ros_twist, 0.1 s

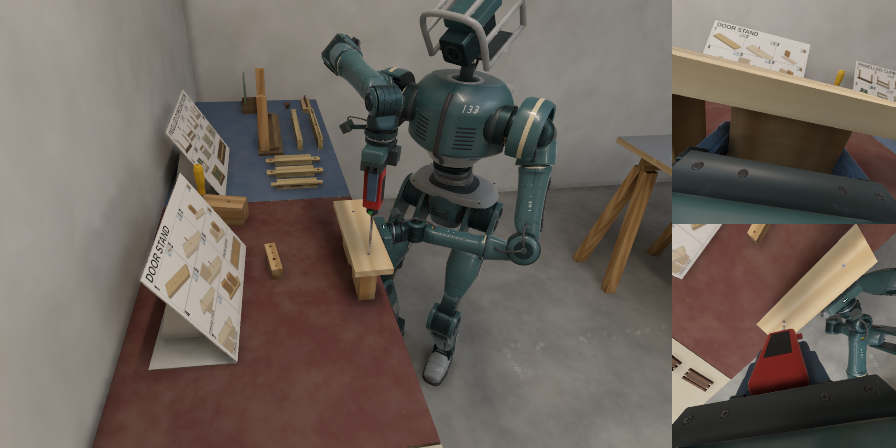R 499 0 324, 0 0 -100, -97 -25 0, 42. L 392 -134 71, 71 -71 0, -71 -71 0, 100. Base. Camera 1243 400 822, -68 -46 -58, -58 81 3

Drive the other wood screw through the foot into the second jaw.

right_twist: {linear: {x: 0.002, y: 0.003, z: -0.007}, angular: {x: 0.00, y: 0.00, z: 0.00}}
right_gripper: {position: 0.032}
left_twist: {linear: {x: 0.000, y: 0.000, z: 0.000}, angular: {x: 0.00, y: 0.00, z: 0.00}}
left_gripper: {position: 0.090}
cmd_vel: {linear: {x: 0.000, y: 0.000}, angular: {z: 0.00}}
